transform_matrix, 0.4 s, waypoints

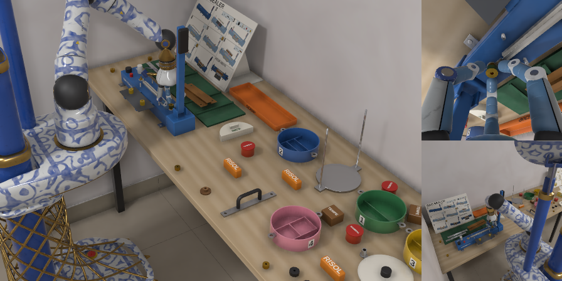R 446 95 73, 0 -6 -100, 97 24 -1, 24, tips 0 -20 146, 18 10 147, -17 10 146. Base. Camera -400 -1602 1245, 42 70 -58, 86 -52 0
matrix: -0.239 0.971 0.003 0.446 0.969 0.239 -0.063 0.095 -0.062 -0.012 -0.998 0.073; gripper: 0.024; thumb: 0.000 -0.020 0.146; index: 0.018 0.010 0.147; middle: -0.017 0.010 0.146
base: 0.000 0.000 0.000

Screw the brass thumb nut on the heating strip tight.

matrix: -0.913 0.407 -0.002 0.446 0.407 0.912 -0.055 0.095 -0.021 -0.051 -0.998 0.073; index: 0.018 0.010 0.146
